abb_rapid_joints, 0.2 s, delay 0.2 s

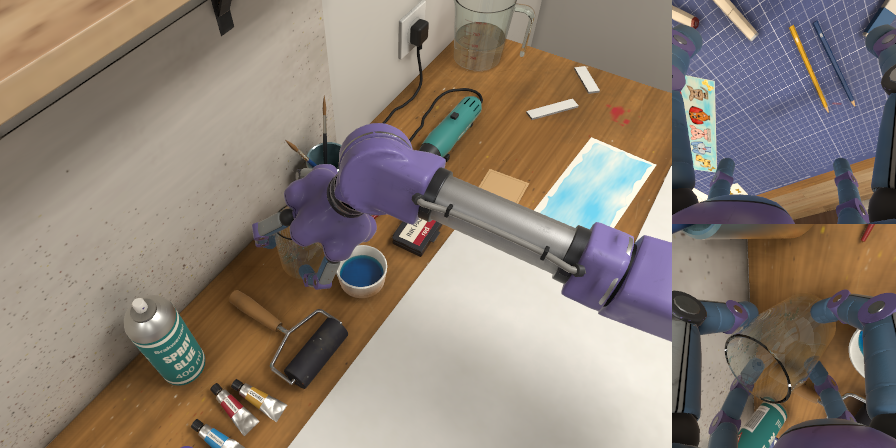R joints 37 17 56 34 -74 -114, 813 -462 823, 51 -9 -85, -48 80 -37, 79, tips 0 -49 177, 50 0 178, 0 49 178, -49 0 178. L joints 49 0 55 48 -131 138, 736 258 892, 0 0 -100, 0 -100 0, 195, tips 0 110 179, 110 0 179, 0 -110 179, -110 0 179. Camera 528 -40 1508, 28 -54 -79, -93 -37 -8
T_ROB_R: MoveAbsJ [37.4,16.9,55.8,33.8,-74.0,-114.2], vmax, fine, tool0;
T_ROB_R: g_MoveTo 78.8;
T_ROB_R: Set_thumb [0.0,-48.9,177.4];
T_ROB_R: Set_index [50.0,-0.1,177.7];
T_ROB_R: Set_middle [-0.1,49.4,177.7];
T_ROB_R: Set_ring [-48.7,0.2,177.5];
T_ROB_L: MoveAbsJ [48.7,0.0,55.1,47.5,-130.8,137.6], vmax, fine, tool0;
T_ROB_L: g_MoveTo 195.4;
T_ROB_L: Set_thumb [0.0,109.8,178.8];
T_ROB_L: Set_index [109.9,0.0,178.8];
T_ROB_L: Set_middle [0.0,-109.9,178.8];
T_ROB_L: Set_ring [-109.9,0.0,178.8];

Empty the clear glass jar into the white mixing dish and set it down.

T_ROB_R: MoveAbsJ [37.4,16.8,55.7,33.8,-73.9,-114.0], vmax, fine, tool0;
T_ROB_R: g_MoveTo 64.0;
T_ROB_R: Set_thumb [0.0,-31.0,170.6];
T_ROB_R: Set_index [19.2,3.8,164.9];
T_ROB_R: Set_middle [5.8,20.4,165.7];
T_ROB_R: Set_ring [-25.5,-2.8,170.3];
